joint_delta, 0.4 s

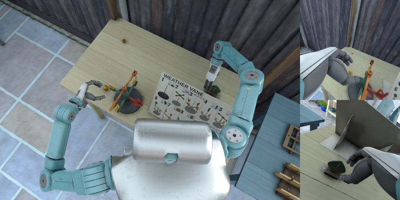R joints 78 47 -102 52 121 -95 -125, 409 -395 97, -14 -11 -98, -64 77 0, 40, tips 15 20 125, 24 74 126, 6 75 125. L joints 12 49 -6 124 65 -57 54, 449 202 262, 7 -76 -65, -100 -9 0, 48, tips 15 -15 124, 24 -78 125, 6 -78 125. Torso joints 415. Base. Camera -24 66 1266, 34 -8 -94, -25 -97 -1

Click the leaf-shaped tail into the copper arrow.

R496499498502488502481500t500500500i500500500 L499501501500502500499501t500500500i500500500m500500500
